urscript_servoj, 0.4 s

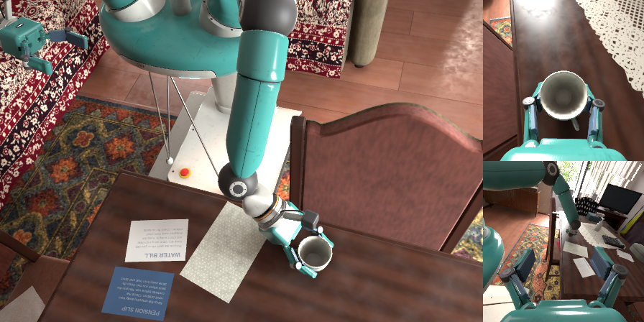R joints 10 24 125 71 68 15, 421 -48 296, 8 99 -15, 96 -4 28, 96. L joints 18 58 83 83 -53 131, 585 492 26, 18 70 -69, 97 -26 0, 58. Torso joints 514. Camera 887 525 859, -48 -25 -84, -32 94 -10
servoj([0.1799, 0.4268, 2.1780, 1.2310, 1.1884, 0.2625]) # right
rq_move(0) # right
servoj([0.3224, 1.0121, 1.4558, 1.4453, -0.9184, 2.2944]) # left
rq_move(101) # left
set_torso([0.514])

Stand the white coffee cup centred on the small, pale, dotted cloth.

servoj([0.1806, 0.4259, 2.1790, 1.2306, 1.1890, 0.2620]) # right
servoj([0.3133, 0.9839, 1.4702, 1.4631, -0.9218, 2.2771]) # left
rq_move(123) # left
